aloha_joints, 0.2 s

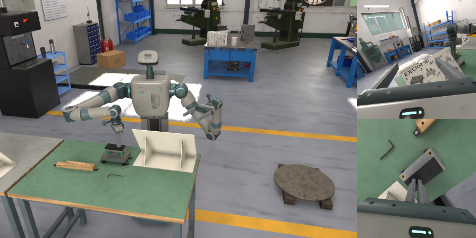R joints 80 43 -75 127 88 -100 142, 477 -185 979, 0 0 -100, -86 -51 0, 8. L joints 6 34 46 142 -80 77 -18, 441 318 1184, 71 -70 -7, -71 -70 -13, 128. Torso joints 715. Base. Camera 2160 282 2002, -90 -3 -44, -3 100 -1
[0.100, 0.587, 0.808, 2.485, -1.401, 1.351, -0.316, 1.00, 1.388, 0.758, -1.313, 2.219, 1.541, -1.751, 2.475, 0.06, 0.715, 0.000, 0.000, 0.000]

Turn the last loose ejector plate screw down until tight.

[0.100, 0.587, 0.808, 2.486, -1.401, 1.351, -0.316, 1.00, 1.383, 0.759, -1.309, 2.223, 1.536, -1.752, 2.663, 0.18, 0.715, 0.000, 0.000, 0.000]
